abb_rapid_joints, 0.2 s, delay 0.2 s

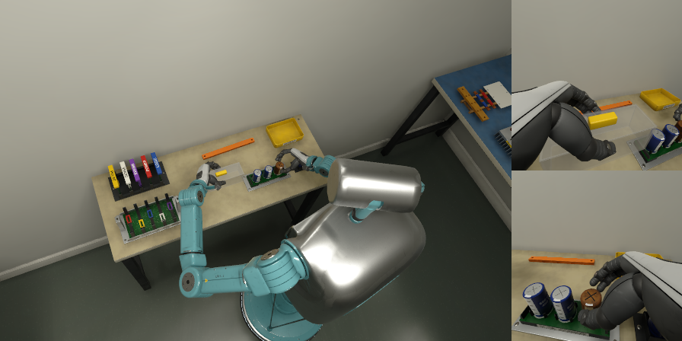R joints -4 20 -16 110 17 -43 56, 441 -144 80, 23 63 -74, 94 -35 0, 42, tips 15 18 124, 24 75 126, 6 76 125. L joints 28 38 -33 96 73 -48 25, 493 132 173, -13 -69 -71, -98 18 1, 50, tips 14 -15 124, 20 -80 125, 4 -80 125. Torso joints 419. Base. Camera -59 519 1536, 32 -34 -88, -55 -83 11
T_ROB_R: MoveAbsJ [-4.2,19.5,-16.1,109.7,16.9,-42.9,55.9], vmax, fine, tool0;
T_ROB_R: g_MoveTo 42.5;
T_ROB_R: Set_thumb [15.4,18.0,124.3];
T_ROB_R: Set_index [23.8,75.2,125.7];
T_ROB_R: Set_middle [6.0,75.9,125.3];
T_ROB_L: MoveAbsJ [28.0,38.4,-32.7,95.9,72.6,-47.7,25.3], vmax, fine, tool0;
T_ROB_L: g_MoveTo 49.6;
T_ROB_L: Set_thumb [14.0,-15.4,124.4];
T_ROB_L: Set_index [20.2,-79.7,125.1];
T_ROB_L: Set_middle [3.9,-80.4,125.5];
Set_torso [419.2];
Set_base [0.0,0.0,0.0];

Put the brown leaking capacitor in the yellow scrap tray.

T_ROB_R: MoveAbsJ [-3.9,18.3,-16.9,106.1,16.2,-39.9,55.2], vmax, fine, tool0;
T_ROB_R: g_MoveTo 28.8;
T_ROB_R: Set_thumb [15.5,24.0,124.3];
T_ROB_R: Set_index [23.8,65.3,125.7];
T_ROB_R: Set_middle [6.0,67.7,125.3];
T_ROB_L: MoveAbsJ [28.0,38.5,-32.7,96.0,72.6,-47.7,25.3], vmax, fine, tool0;
T_ROB_L: g_MoveTo 35.1;
T_ROB_L: Set_thumb [17.9,-51.6,113.8];
T_ROB_L: Set_index [20.0,-53.4,119.1];
T_ROB_L: Set_middle [4.3,-66.1,122.2];
Set_base [0.0,0.1,0.0];
